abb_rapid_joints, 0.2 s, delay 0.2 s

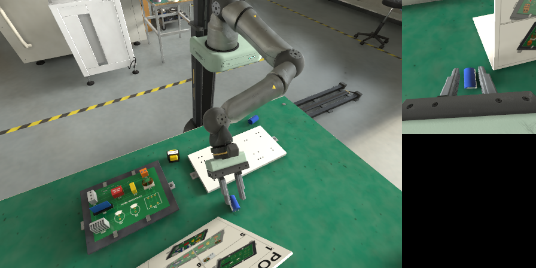R joints -12 103 -85 92 -28 -73 -83, 675 -331 40, 76 -11 -64, -13 -99 3, 35. Torso joints 539. Camera 825 -525 578, -57 31 -76, 46 89 2
MoveAbsJ [-12.3,102.7,-85.4,91.6,-27.6,-73.4,-83.4], vmax, fine, tool0;
g_MoveTo 34.7;
Set_torso [539.1];

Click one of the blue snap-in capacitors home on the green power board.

MoveAbsJ [-11.7,101.9,-80.8,90.1,-27.2,-70.1,-87.5], vmax, fine, tool0;
